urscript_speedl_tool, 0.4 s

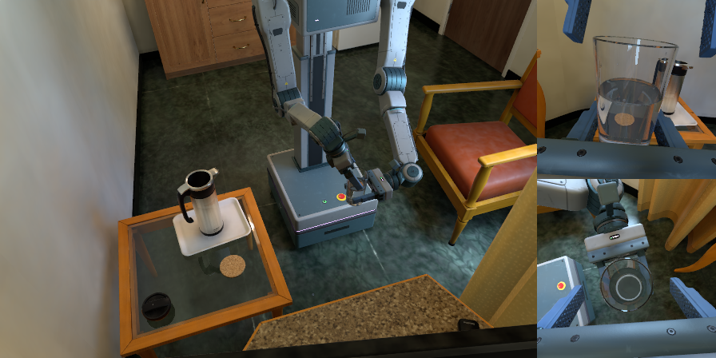R 222 874 891, 50 86 3, 5 0 -100, 110. L 221 964 888, -97 11 -23, -24 0 97, 61. Camera 1692, -5 70 71, 100 6 0

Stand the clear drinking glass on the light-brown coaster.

speedl(in_tool([0.001, 0.001, 0.002, 0.01, 0.00, 0.00]), a=5) # right
rq_move(0) # right
speedl(in_tool([0.000, 0.000, 0.000, 0.00, 0.00, 0.00]), a=5) # left
rq_move(137) # left
